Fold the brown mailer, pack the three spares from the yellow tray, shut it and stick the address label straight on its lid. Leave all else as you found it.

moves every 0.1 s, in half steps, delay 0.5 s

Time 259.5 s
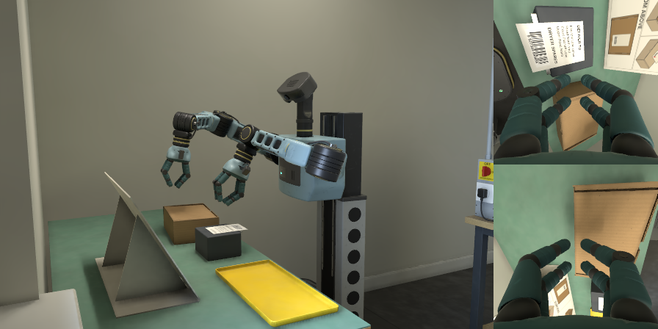C508 R433572641480598493592521532012t519485631i519514631m481515631r481486631e470521717 L479578601456588484417453471013t519514631i519485631m481485631r481514631e554542554

Re492468499 Le501466498
R501500503e492468499 Le501466498
Re493468497 Le500464500
Re493468497 Le498464499
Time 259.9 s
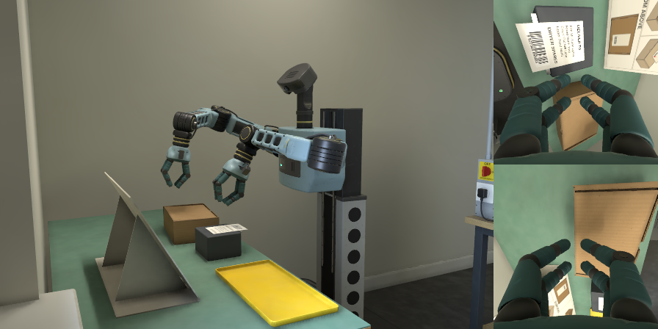C508 R433572641480598493592521532012t519485631i519514631m481515631r481486631e468516717 L479578601456588485417453471013t519514631i519485631m481485631r481514631e555537554

Re493468497 Le498464499
Re493468495 Le497464501
R503500503e493470495 Le497464501
Re493470495 Le496464500
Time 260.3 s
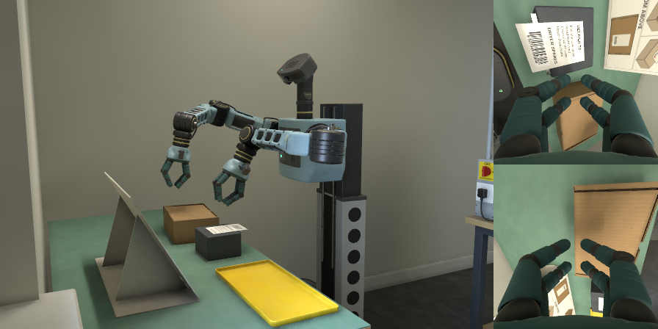C508 R433572641480598493592521532012t519485631i519514631m481515631r481486631e467510717 L479578601456588485417453471013t519514631i519485631m481485631r481514631e555531554

Re494470493 Le495462502
Re497470492 Le495462502
Re497474492 Le495466502
Re497476492 Le495470502
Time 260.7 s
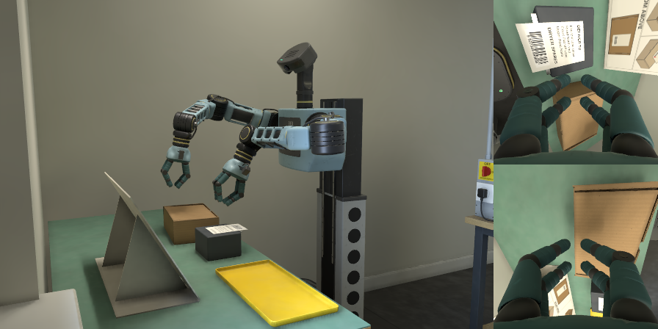C508 R433572641480598493592521532012t519485631i519514631m481515631r481486631e466504717 L479578601456588485417453471013t519514631i519485631m481485631r481514631e555524554

Re497476492 Le494470504
Re498474490 Le492466503
Re498474490 Le492466503
Re498474490 Le491466505
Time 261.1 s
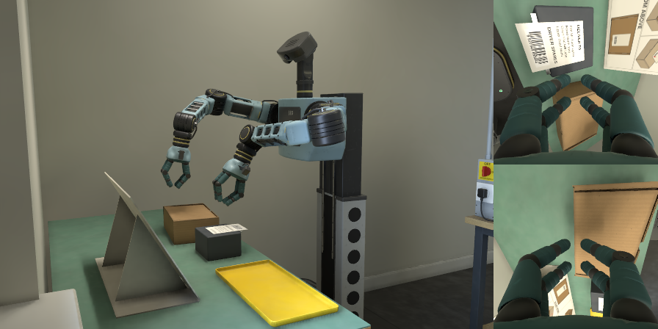C508 R433572641480598493592521532012t519485631i519514631m481515631r481486631e465499716 L479578601456588485417453471013t519514631i519485631m481485631r481514631e554518554

R501496503e499476491 L503496503e491468505
Re499480491 Le492472503
Re501484492 Le492476503
Re500488494 Le494480504
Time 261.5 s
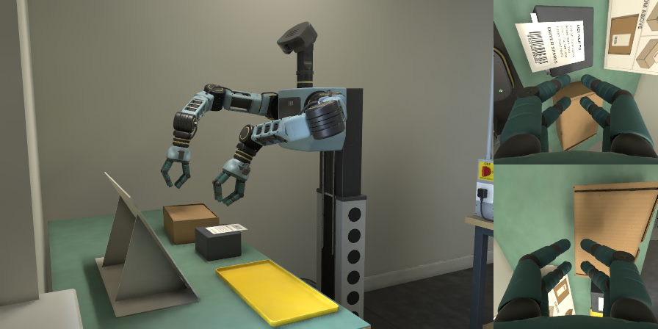C508 R433572641480598493592521532012t519485631i519514631m481515631r481486631e464494715 L479578601456588484416453471013t519514631i519485631m481485631r481514631e553512554

hold
Re500490494 Le495484502
Re500492494 Le495486502
hold
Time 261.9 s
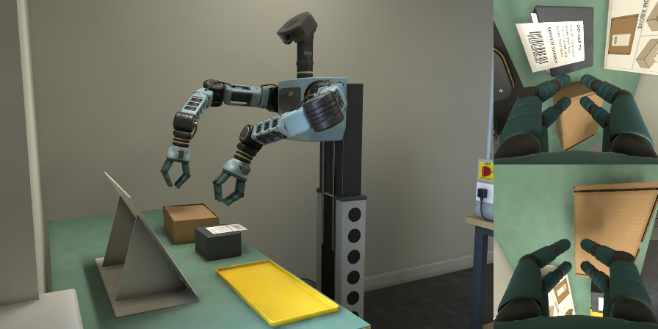C508 R433572641480598493592521532012t519485631i519514631m481515631r481486631e464490713 L479578601456588485417453471013t519514631i519485631m481485631r481514631e552507555

Re502494496 L501496503e497492503
R503496503 Le497494501
hold
R503498503 L501498503
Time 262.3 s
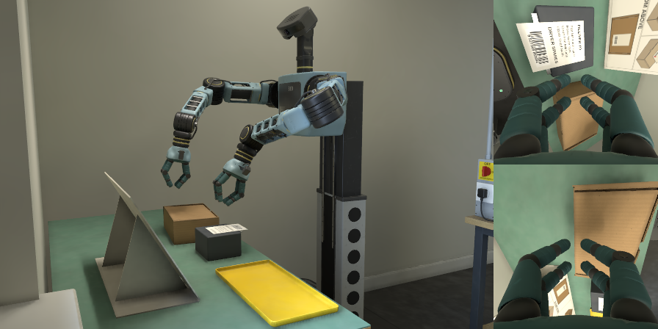C508 R433572641480598493592521532012t519485631i519514631m481515631r481486631e464488712 L479578601456588484417453471013t519514631i519485631m481485631r481514631e551505556

hold
R501498503
hold
hold
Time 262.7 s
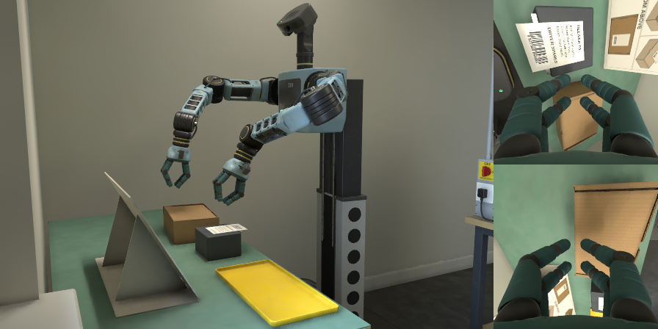C508 R433572641480598493592521532012t519485631i519514631m481515631r481486631e464487712 L479578601456588484417453471013t519514631i519485631m481485631r481514631e551503556

L496504479513508501500t500506500i500494500m500494500r500507500
L493510458523518503500
L500514442531524509500r500506500
L516514442533526514500
L534510449532524517500
L546506456529522523500
L556500469527520529500
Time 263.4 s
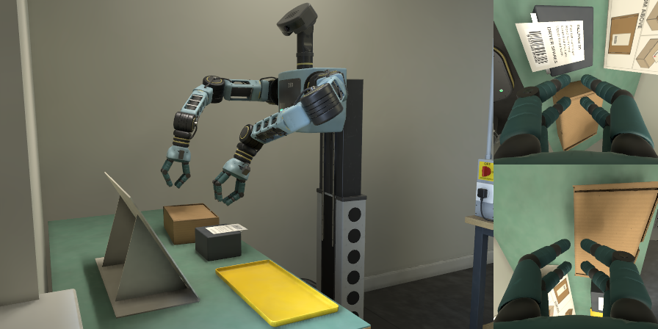C508 R433572641480598493592521532012t519485631i519514631m481515631r481486631e464487712 L479579600456589489416454471017t519517631i519483631m481483631r481517631e555502555

L559496477525516534500
L562490487519510538500
L558488496513502542500
L550488504502496542500
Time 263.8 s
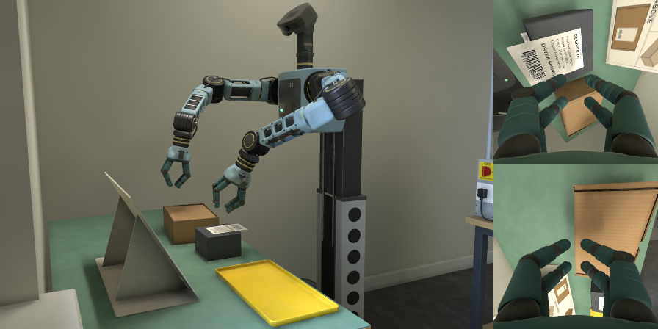C508 R433572641480598493592521532012t519485631i519514631m481515631r481486631e464487712 L481581591450585513415453475025t519520631i519480631m481480631r481521631e572499553

Re501502498 L544494509495490539500e541494515
L538500518488484534500
L533508520481474529500
L532520528476470522500
